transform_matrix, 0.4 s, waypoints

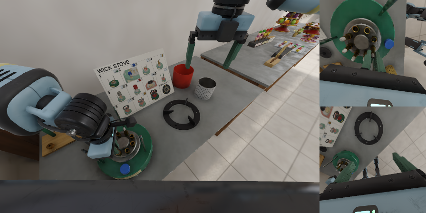R 499 -147 373, 0 0 -100, 0 -100 0, 110. L 311 162 152, -1 1 -100, -99 -15 1, 11. Base. Camera 183 0 544, 64 0 -77, 1 -100 0
right matrix: 1.000 0.001 0.001 0.499 0.001 -1.000 0.001 -0.147 0.001 -0.001 -1.000 0.373; gripper: 0.110
left matrix: 0.147 -0.989 -0.007 0.311 -0.989 -0.147 0.006 0.162 -0.007 0.007 -1.000 0.152; gripper: 0.011
base: 0.000 0.000 0.000

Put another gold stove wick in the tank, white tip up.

right matrix: 1.000 0.001 0.000 0.499 0.001 -1.000 0.001 -0.147 0.000 -0.001 -1.000 0.373
left matrix: 0.147 -0.989 -0.006 0.311 -0.989 -0.147 0.005 0.162 -0.006 0.006 -1.000 0.140; gripper: 0.006
